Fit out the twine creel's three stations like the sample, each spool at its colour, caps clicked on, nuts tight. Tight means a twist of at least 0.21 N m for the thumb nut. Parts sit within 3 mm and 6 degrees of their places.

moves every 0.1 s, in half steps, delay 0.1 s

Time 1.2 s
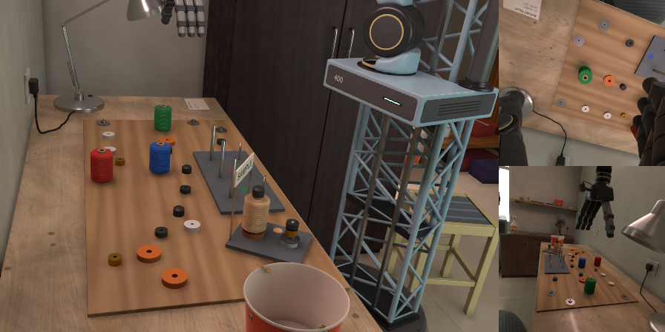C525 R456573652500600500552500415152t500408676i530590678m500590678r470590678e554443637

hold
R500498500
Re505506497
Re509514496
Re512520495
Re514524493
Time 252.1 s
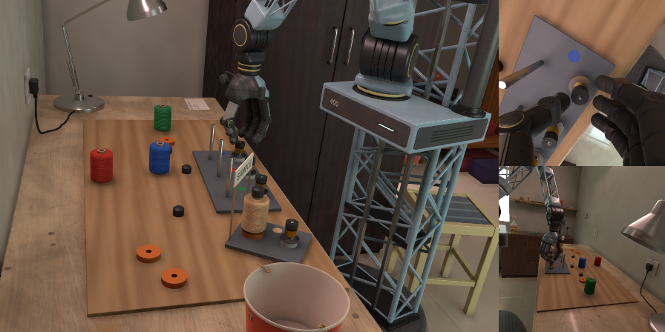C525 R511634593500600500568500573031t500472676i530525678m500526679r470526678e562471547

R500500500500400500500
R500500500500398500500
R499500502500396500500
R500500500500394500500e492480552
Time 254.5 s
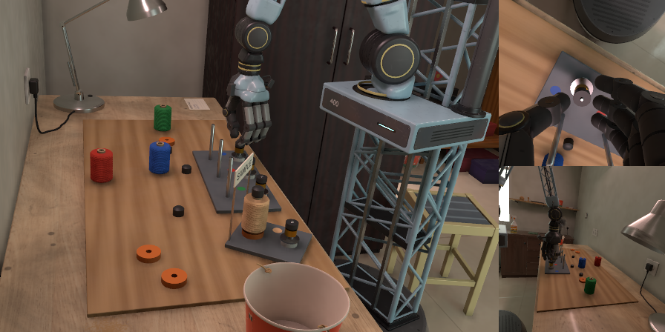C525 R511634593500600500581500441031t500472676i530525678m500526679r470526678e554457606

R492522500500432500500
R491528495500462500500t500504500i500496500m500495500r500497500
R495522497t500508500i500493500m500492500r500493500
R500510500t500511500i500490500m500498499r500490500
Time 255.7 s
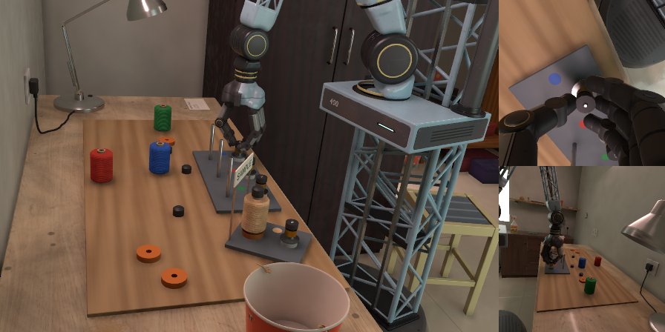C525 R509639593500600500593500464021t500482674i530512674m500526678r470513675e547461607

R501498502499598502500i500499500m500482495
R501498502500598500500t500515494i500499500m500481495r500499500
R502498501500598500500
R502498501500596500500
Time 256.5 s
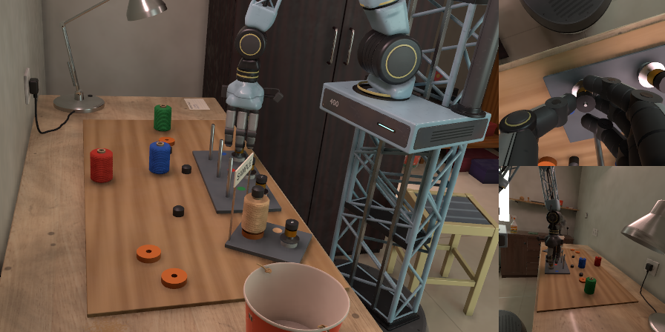C525 R510638594500600499488499401020t500482675i530509675m500525679r470510675e550460594

R500500500500554500500
R500500500500554500500m500479494r500499500
R500500500500554500500
R499500498502556501500
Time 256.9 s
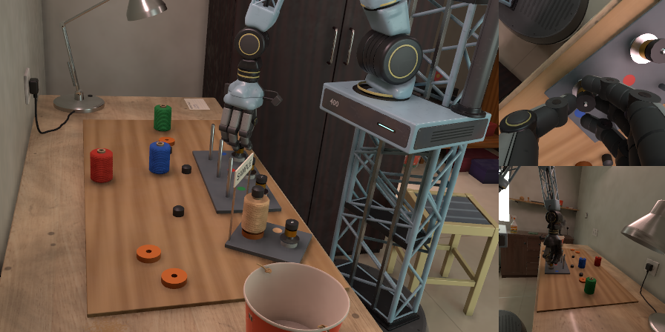C525 R511638594500600500446499416020t500482675i530508674m500526679r470509675e551460589

R498500499502556499500
R498500499501556498500
R498500499500554500500
R498500499500556500500
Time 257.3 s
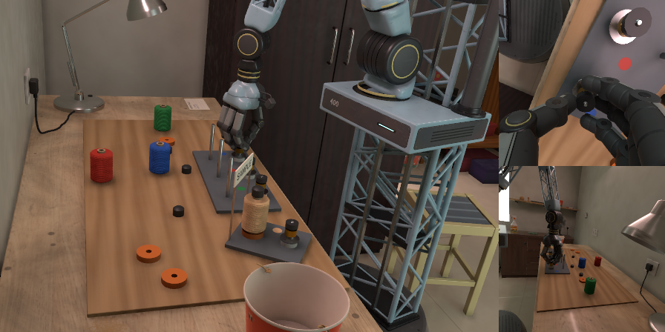C525 R511638593500600500418500443020t500482675i530508674m500526679r470509675e552461585

R498500499500556500500
R498500499500556500500
R498500499502548501500
R498500499502534499500
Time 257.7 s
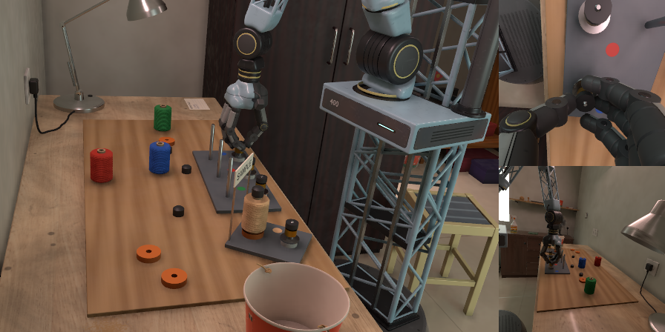C525 R512638593500600500402500479021t500482675i530508674m500526680r470509675e553461580

R498500501501522498500
R498500501500520500500
R500500500500496500500
hold
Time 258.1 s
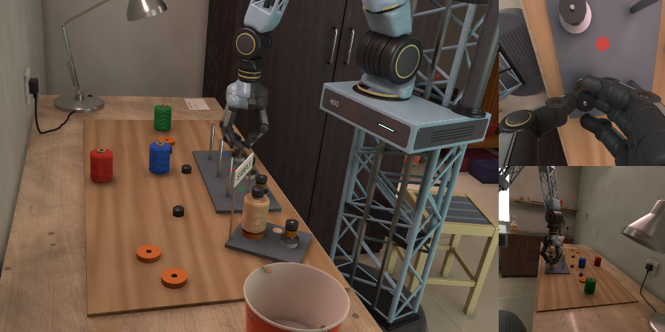C525 R512638593500600500400500495021t500482675i530508674m500526680r470509675e553462579

Rt500517493i500499500m500477492r500499500
hold
hold
Rt500510496m500486496
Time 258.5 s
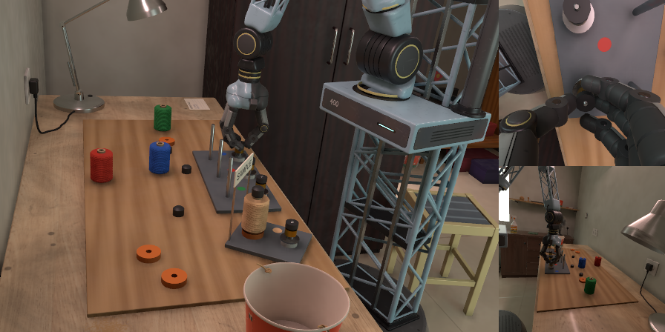C525 R512638593500600500401500489021t500482675i530507674m500526680r470508675e553461580

R500498500t500502499m500498499
Rt500499500i500501500m500501500r500501500
Ri500502500r500502500
Rt500499500m500501500
Ri500503500r500503500
Rt500496499i500505500m500504499r500505500
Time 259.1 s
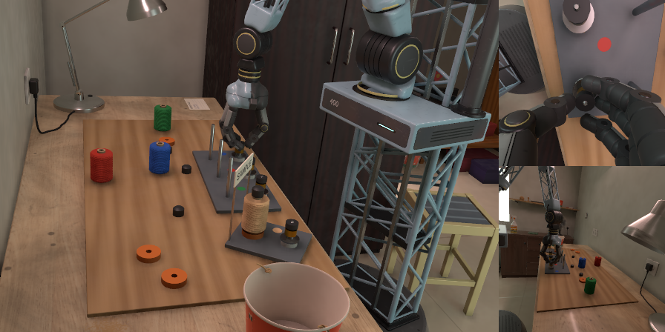C525 R512638593500600500401500489026t500480675i530508674m500528680r470510675e553461579

Rt500492500i500512502m500504499r500511502
Rt500492500i500513503m500502499r500512503
Rt500495501i500511503m500498499r500510503
R500498500i500507502m500496499r500506502
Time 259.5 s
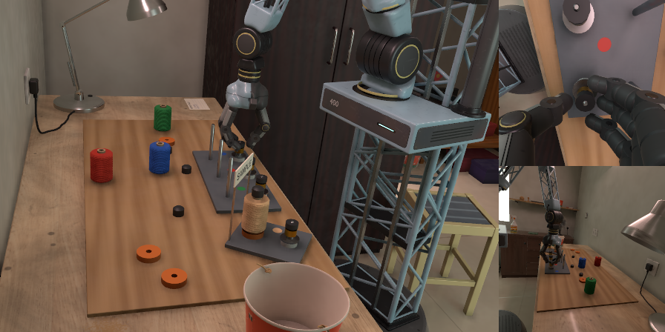C525 R512638593500600500401500489034t500474675i530518676m500531679r470519676e553461579

R500492500500498500500m500496499r500504501
R500486500500492500500m500496499
R498480499500480500500m500497500
R494474498500472500500t500498500i500503500m500499500r500503500
